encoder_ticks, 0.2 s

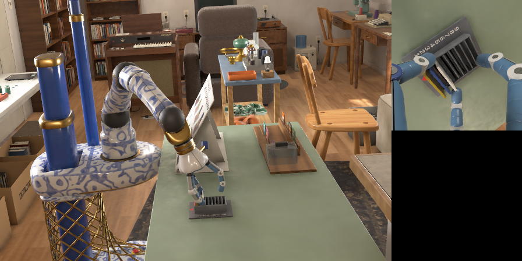R joints 76 47 11 63 12 61 -9, 348 -562 59, 35 -4 -93, 39 -90 19, 66, tips 0 -41 147, 36 21 147, -36 21 147. Torso joints 402. Base. Camera 212 -1922 721, 8 94 -32, 99 -10 -6
2911,2581,2172,2765,2184,2744,1941,66,0,-41,147,36,21,147,-36,21,147,402,0,0,2048

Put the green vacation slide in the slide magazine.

2907,2571,2170,2749,2183,2768,1951,67,0,-42,147,36,21,147,-36,21,147,403,0,0,2048
